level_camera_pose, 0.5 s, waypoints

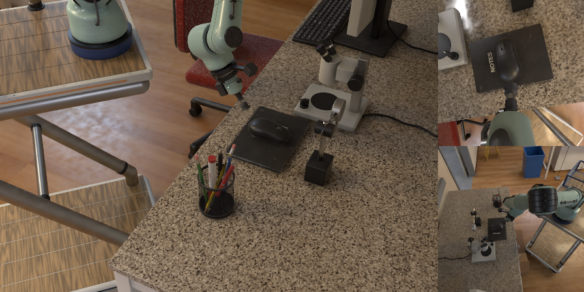R 59 870 1101, 47 85 -24, -46 0 -89, 40. Camera 954, -1 67 74, 100 1 0
R515718525547585476454500411040

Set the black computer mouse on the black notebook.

R513709526550583474454500411040
